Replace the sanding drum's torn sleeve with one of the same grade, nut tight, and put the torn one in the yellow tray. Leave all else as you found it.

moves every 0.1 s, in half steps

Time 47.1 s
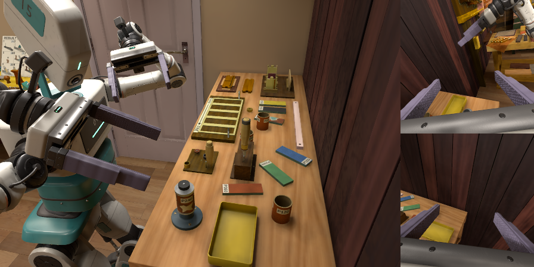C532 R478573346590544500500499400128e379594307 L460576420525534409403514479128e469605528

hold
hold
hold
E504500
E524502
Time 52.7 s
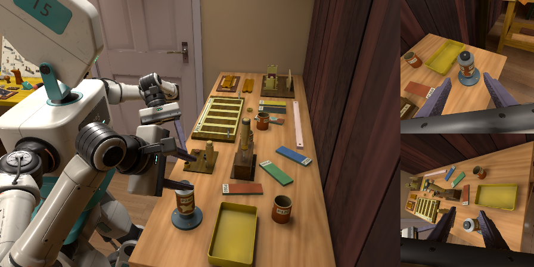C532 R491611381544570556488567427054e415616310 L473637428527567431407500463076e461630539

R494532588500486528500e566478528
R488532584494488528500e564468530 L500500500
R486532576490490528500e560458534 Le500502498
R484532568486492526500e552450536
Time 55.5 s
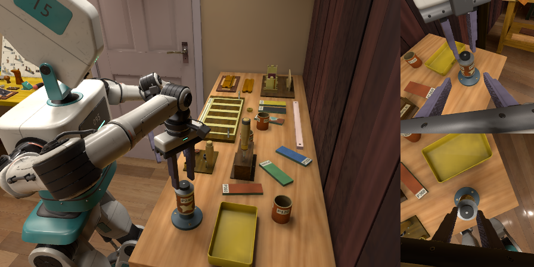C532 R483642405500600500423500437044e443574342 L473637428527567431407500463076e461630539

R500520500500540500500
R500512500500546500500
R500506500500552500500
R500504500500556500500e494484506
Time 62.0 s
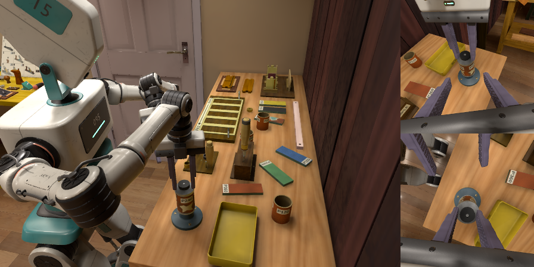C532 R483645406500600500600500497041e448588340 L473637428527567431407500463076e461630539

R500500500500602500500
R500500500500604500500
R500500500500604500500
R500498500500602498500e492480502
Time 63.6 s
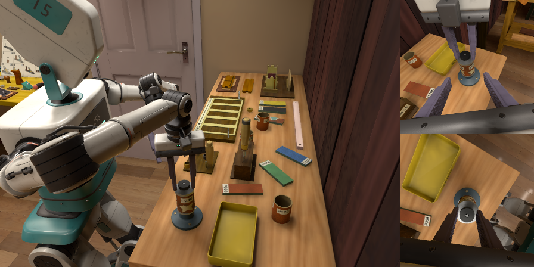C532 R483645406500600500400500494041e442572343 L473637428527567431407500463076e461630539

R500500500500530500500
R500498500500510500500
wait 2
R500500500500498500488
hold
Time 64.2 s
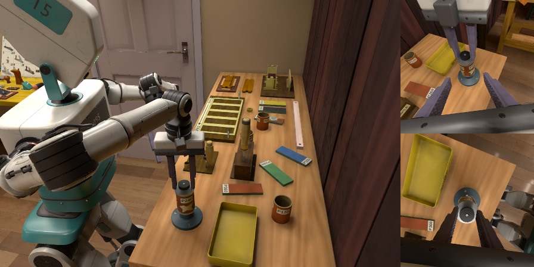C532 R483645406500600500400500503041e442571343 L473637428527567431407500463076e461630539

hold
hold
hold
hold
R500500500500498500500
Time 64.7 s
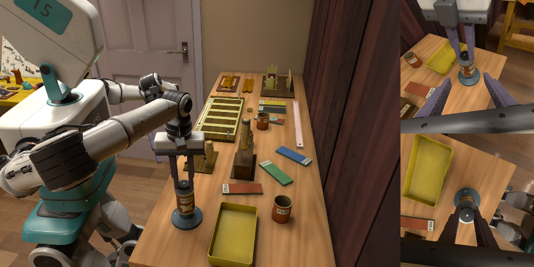C532 R483645406500600500400500503031e442571343 L473637428527567431407500463076e461630539

R500500500500484500500
R500500500500466500500
R500500500500444500500
R498500500500424500500
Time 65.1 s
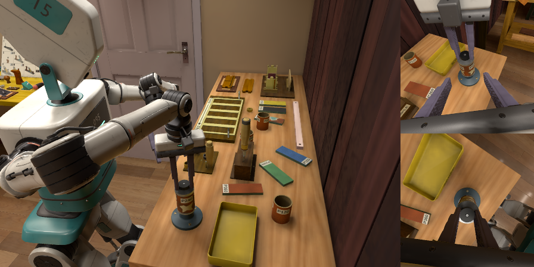C532 R483645406500600500403500477031e443573342 L473637428527567431407500463076e461630539

R498500500500410500500
R498500500500402500500
R498500500500398500500e506516496
R498500500500396502500
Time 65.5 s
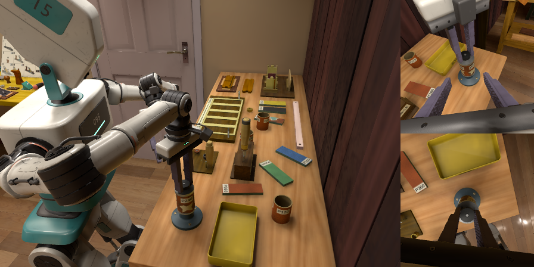C532 R483645406500600500443500418031e444577341 L473637428527567431407500463076e461630539

R498500500500396502500
R498500500500396500500
R498500500500396500500
R498500500500396502500e506514498
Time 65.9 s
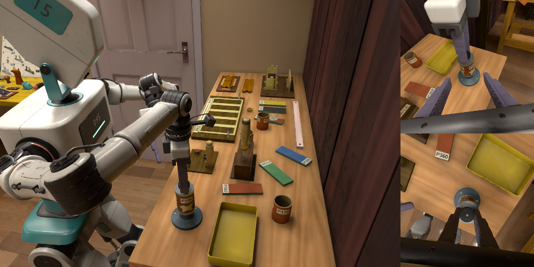C532 R483645406501600500519500402031e446582340 L473637428527567431407500463076e461630539

R498500500500396502500
R498500500500396500500
R498500500500396500500
R498500500500396502500e504512500
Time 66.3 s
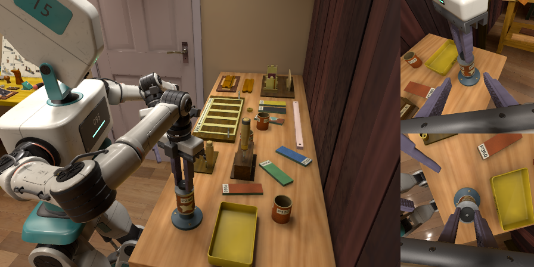C532 R483645406500600500584500445031e447585340 L473637428527567431407500463076e461630539

R500500500500396502500
R500500500500398500500
R500500500500398500500
R500500500500396500500
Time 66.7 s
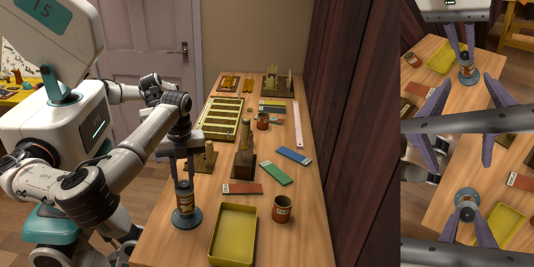C532 R483645406500600500598500521031e449589340 L473637428527567431407500463076e461630539

R500500500500396500500e504510500
R500500500500396500500
R500500500500396500500
R500500500500396500500
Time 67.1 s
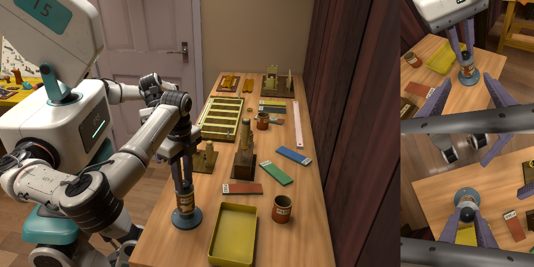C532 R483645406500600500553500585031e449592339 L473637428527567431407500463076e461630539

R500500500500396500500
R500500500500396500500e502508500
R500500500500398500500
R500500500500400500500
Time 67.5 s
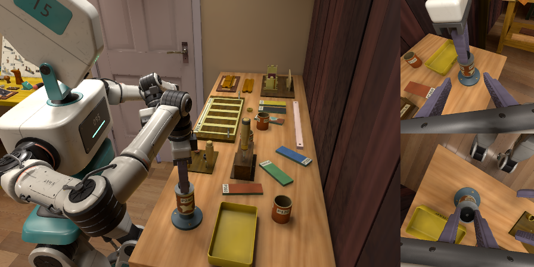C532 R483645406500600500477500597031e450594340 L473637428527567431407500463076e461630539

R500500500500418500500
R500500500498442500500
R500500500498468500500
R500500500500490500500
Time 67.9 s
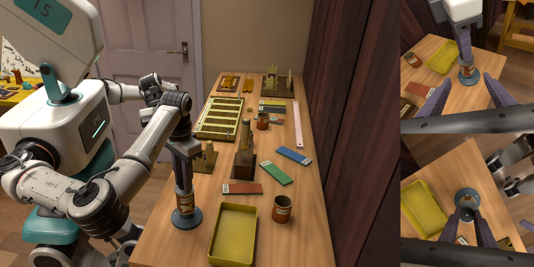C532 R483645406500600500435500576031e451596340 L473637428527567431407500463076e461630539

hold
hold
R500500500500504500511
R500500500500508500500
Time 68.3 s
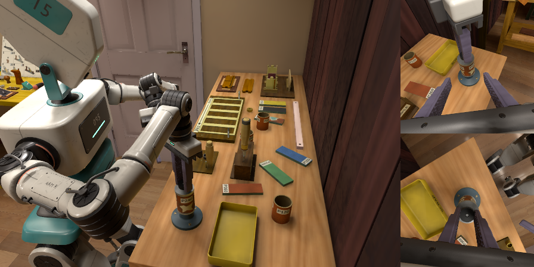C532 R483645406500600500436500577031e451596340 L473637428527567431407500463076e461630539

R500500500500520500500
R500500500500536500500
R500500500500556500500
R500500500500574500500e496488498
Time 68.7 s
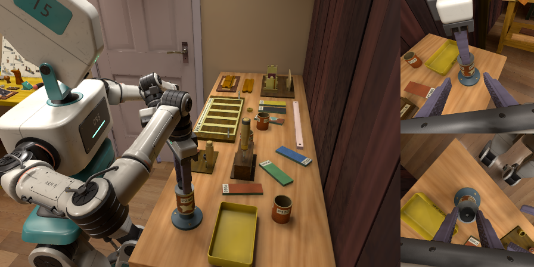C532 R483645406500600500459500591042e451596340 L473637428527567431407500463076e461630539

R500500500500590500500
R500500500500600500500
R500500500500602500500e494484498
R500500500500602500500
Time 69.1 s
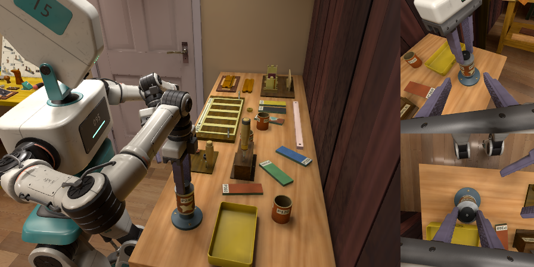C532 R483645406500600500540500592042e450592340 L473637428527567431407500463076e461631539

R500500500500604500500
R500500500500604500500
R500498500502602500500
R500500500500602500500e494482498
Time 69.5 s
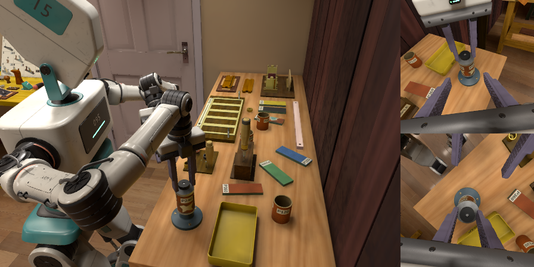C532 R483645406500600500593500536042e449590340 L473637428527567431407500463076e461630539

R500500500500604500500
R500500502500604498500
R500500500500602500500
R500500500500602500500e492482500
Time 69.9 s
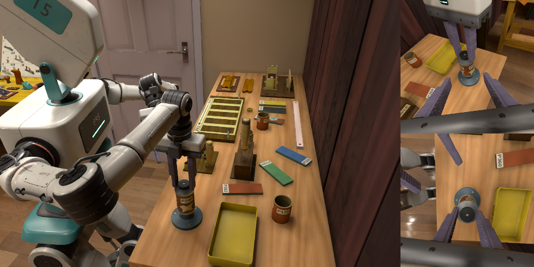C532 R483645406500600500591500459042e448587340 L473637428527567431407500463076e461630539

R500500500500604500500
R500500500500604500500
R500500500500602500500
R500500500500602500500e492480502
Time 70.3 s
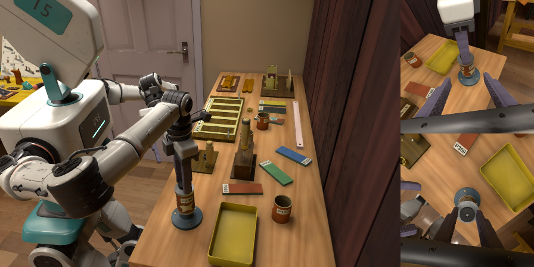C532 R483645406500600500535500406042e447583340 L473637428527567431407500463076e461630539

R500500500500604500500
R500498500500604498500
R500500500500602500500
R500500500500602500500
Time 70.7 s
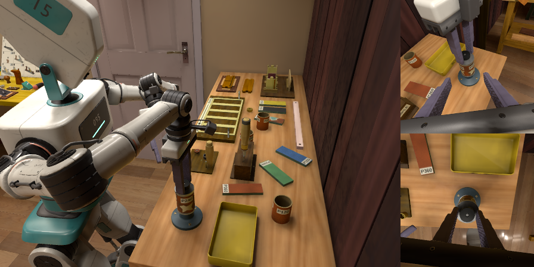C532 R483645406500600500457500410042e445579340 L473637428527567431407500463076e461630539

R500500500500604500500e490474506
R500500500500604500500
R498500500500602500500
R500500500500598500500
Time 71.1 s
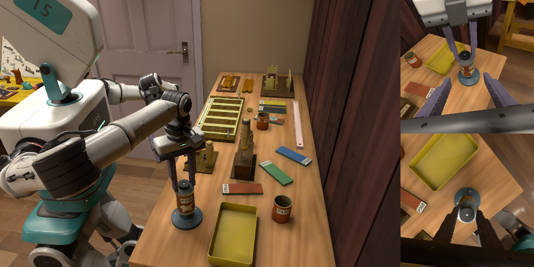C532 R483645406500600500406500467042e443574342 L473637428527567431407500463076e461630539

R500500500500580500500
R500500500500558500500
R500500500500532500500
hold
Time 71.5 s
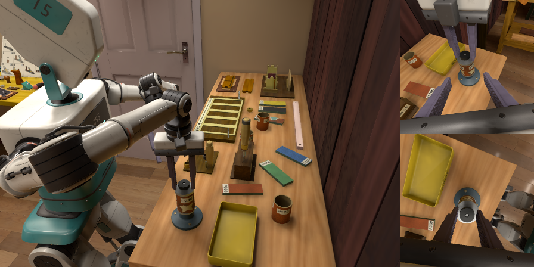C532 R483645406500600500400500503042e442571342 L473637428527567431407500463076e461630539

hold
R500500500500500502487
hold
hold
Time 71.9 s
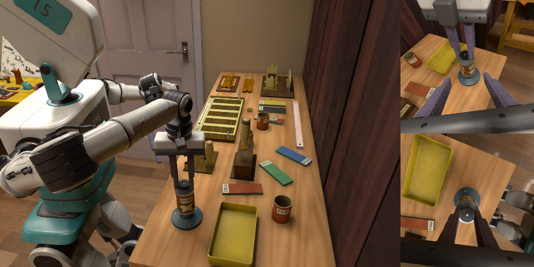C532 R483645406500600500400500503032e442572343 L473637428527567431407500463076e461630539

hold
R500500500500496500500
R500500500500482500500
R500500500500466500500
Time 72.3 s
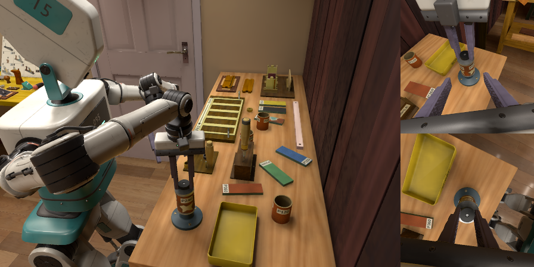C532 R483645406500600500400500494031e442572343 L473637428527567431407500463076e461630539

R500500500500444500500
R500500500500424500500
R500500500500410500500e504512496
R500500500500402500500
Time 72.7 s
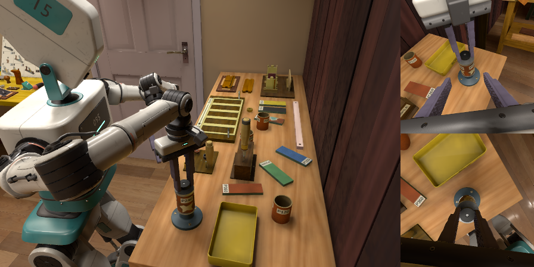C532 R483645406500600500416500446031e443575342 L473637428527567431407500463076e461630539

R500500500500398500500
R500500500500396500500
R500500500500396500500
R500500500502396500500
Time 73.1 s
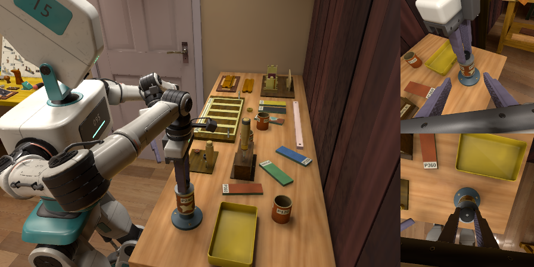C532 R483645406500600500490500401031e445580341 L473637428527567431407500463076e461630539

R500500500502396500500e504514496
R500500500500396500500
R500500500500396500500
R500500500500396500500
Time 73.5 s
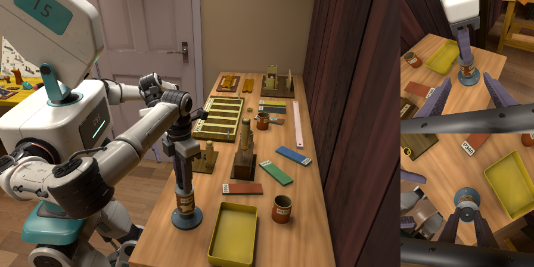C532 R483645406500600500556500417031e447583340 L473637428527567431407500463076e461630539

R500500500500396500500
R500500500500396500500e504512498
R500500500500398500500
R500500500500398500500
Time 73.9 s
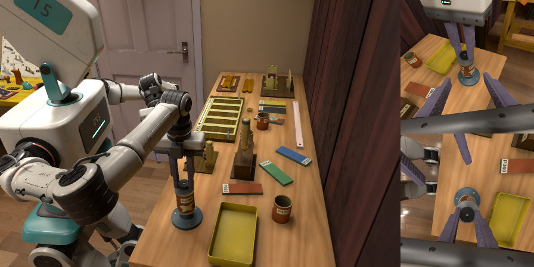C532 R483645406500600500598500482031e448587340 L473637428527567431407500463076e461630539

R500500500500396502500
R500500500500396502500
R500500500500396500500e504510500
R500500500500396500500
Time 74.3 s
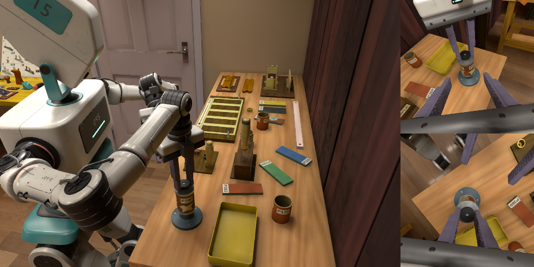C532 R483645406500600500575500566031e449590340 L473637428527567431407500463076e461630539

R500500500500396500500
R500500500500396500500
R500500500500396500500
R500500500500396500500e504508504
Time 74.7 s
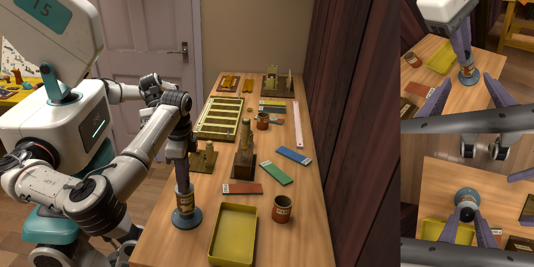C532 R483645406500600500506500600031e450594340 L473637428527567431407500463076e461630539

R500500500500398500500
R500500500500400500500
R500500500500418500500
R500500500500442500500
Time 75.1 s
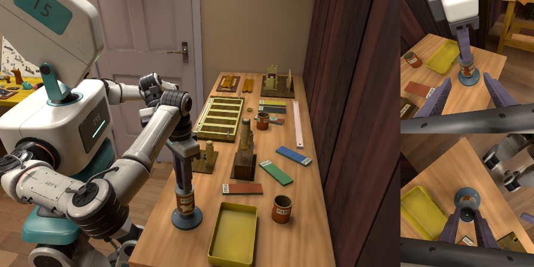C532 R483645406500600500446500584031e451596340 L473637429527567431407500463076e461630539

R500500500500468500500
hold
hold
R500500500500504500510
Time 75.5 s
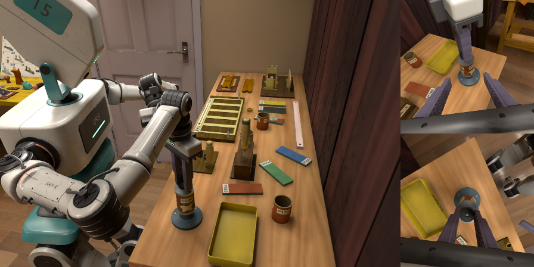C532 R483645406500600500435500576031e451597340 L473637428527567431407500463076e461630539

R500500500500508500500
R500500500500520500500
R500500500500536500500e496488498
R500500500500556500500e492472498
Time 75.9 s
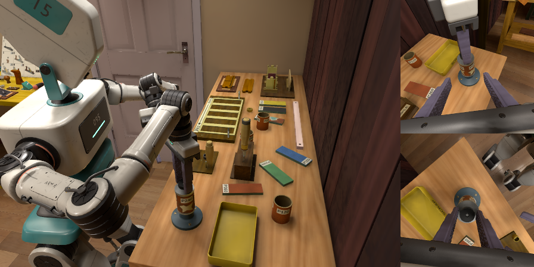C532 R483645406500600500453500588041e451595340 L473637428527567431407500463076e461630539

R498500500500576500500e490466498
R498498500500590500500
R500500500500598500500
R502500500500602500500e494484500
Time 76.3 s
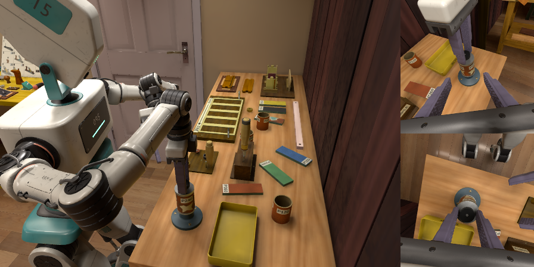C532 R483645406500600500521500598041e449590340 L473637428527567431407500463076e461630539

R500500500500604500500
R500498500500604500500
R500500500502602500500
R500500500502602500500e492482498
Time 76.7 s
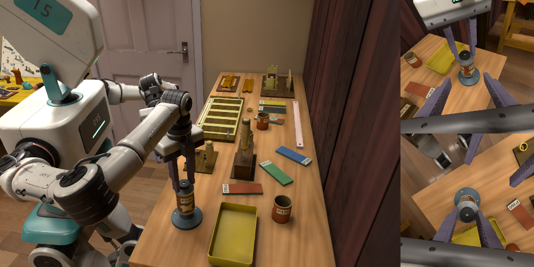C532 R483644406500600500584500554041e448587340 L473637428527567431407500463076e461630539

R500500500500604500500
R500500502500604500500
R500500500500602500500
R500500498500602500500
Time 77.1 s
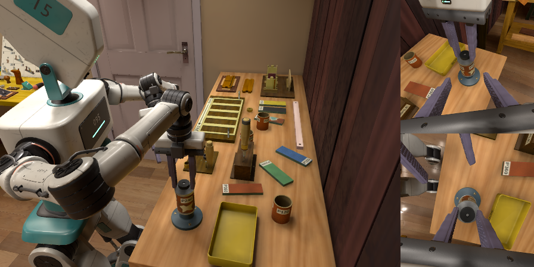C532 R483644406500600500597500478041e447583340 L473637428527567431407500463076e461630539

R500500500500604500500e492478502
R500500500500604500500
R500498502500602498500
R500500500500602500500
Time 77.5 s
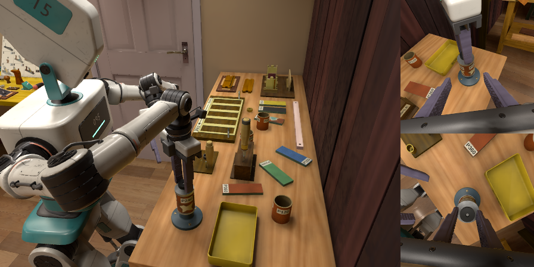C532 R483644406500600500552500415041e445579340 L473637428527567431407500463076e461630539

R500500500500602500500
R500500500500604500500
R500500500500604500500
R500500500500602500500
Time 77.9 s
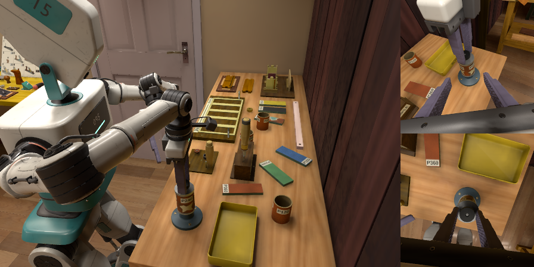C532 R483644406500600500476500403041e444576341 L473637428527567431407500463076e461630539

R500500500500602500500
R500500500500602500500
R500500500500604500500
R500500500500604500500e488472512
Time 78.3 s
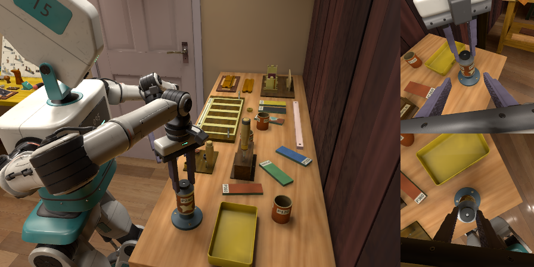C532 R483645406500600500414500449041e442572342 L473637428527567431407500463076e461630539

R500500500498600500500
R500498500500580500500
R500500500500558500500e490478510
R500500498500532500500
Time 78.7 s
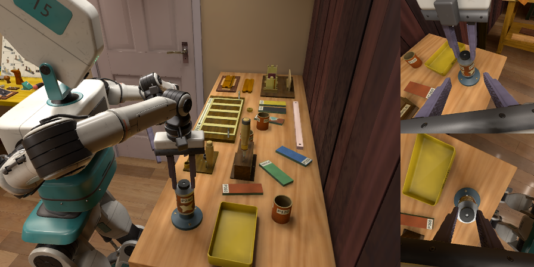C532 R483644405500600500400500502041e440566345 L473637428527567431407500463076e461630539

hold
R500500500
hold
R500500500500498500487
hold
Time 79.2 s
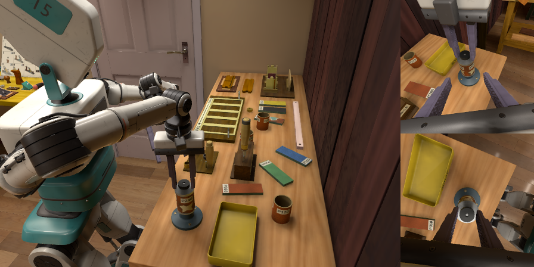C532 R483644406500600500400500502041e439566345 L473637428527567431407500463076e461630539

hold
hold
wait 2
R500500500500498500495
R500500500500484500500
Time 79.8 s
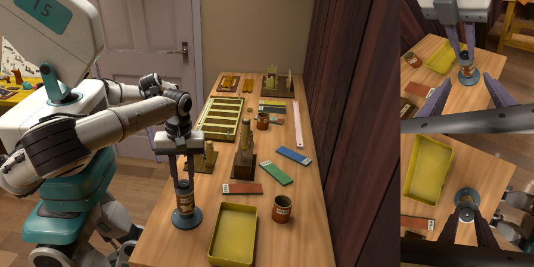C532 R483644406500600500400500502032e439566345 L473637428527567431407500463076e461630539

R500500500500466500500
R498500500500444500500
R498500500500424500500
R498500500500410500500
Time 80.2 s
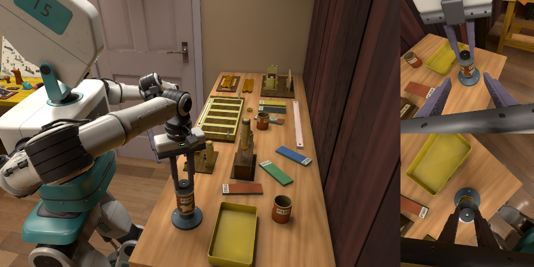C532 R483644406500600500408500461032e441569343 L474637428527567431407500463076e461630539

R498500500500402500500
R498500500500398500500e508518496
R498500500500396500500
R498500500500396500500
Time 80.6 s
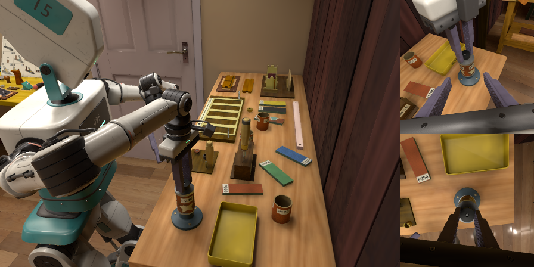C532 R483644406500600500461500408032e443574342 L473637429527567431407500463076e461631539

R498500500500396500500
R498500500500396500500
R498500500500396500500e508516498
R498500500500396500500
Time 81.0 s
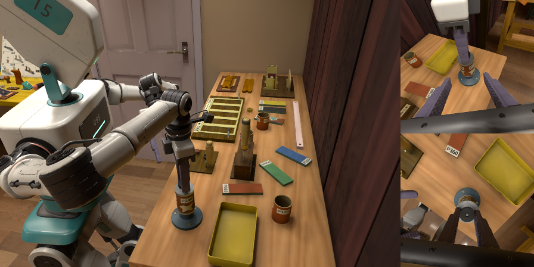C532 R483644406500600500539500408032e445578341 L474637428527567431407500463076e461630539

R498500500500396500500
R498500500500396500500
R498500500500398500500e506514500
R500500500500398500500
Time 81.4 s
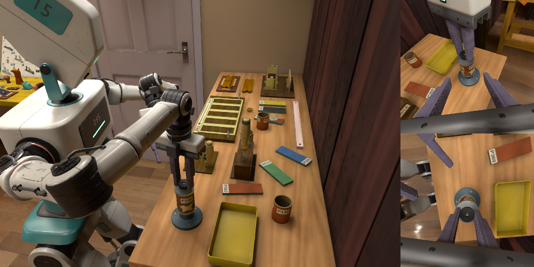C532 R483644406500600500593500463032e446583340 L473637428527567431407500463076e461631539

R500500500500396500500
R500500500500396500500
R500500500500396500500e506512500
R500500500500396500500
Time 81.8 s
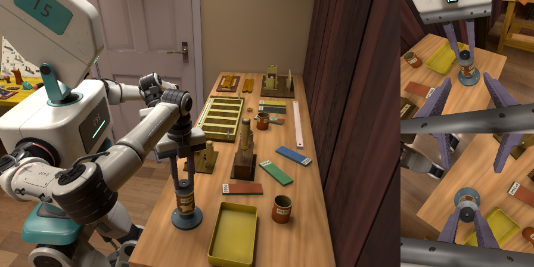C532 R483644406500600500591500541032e448586340 L473637428527567431407500463076e461630539

R500500500500396500500
R500500500500396500500
R500500500500398500500e504510502
R500500500500398500500
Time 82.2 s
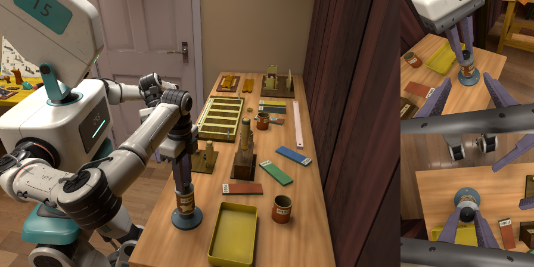C532 R483644406500600500535500594032e449590340 L473637428527567431407500463076e461630539

R500500500500396500500
R500500500500396500500
R500500500500400500500
R500500500500418500500e502506500
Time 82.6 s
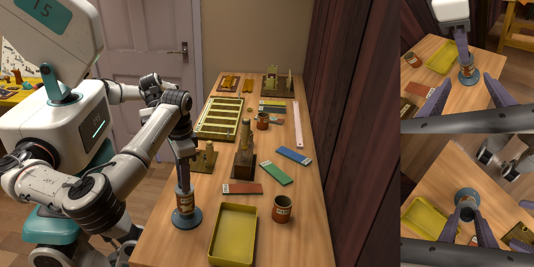C532 R483644406500600500458500591032e450593340 L473637428527567431407500463076e461630539

R500500500500442500500
R500496500500468500500
R500492500
hold
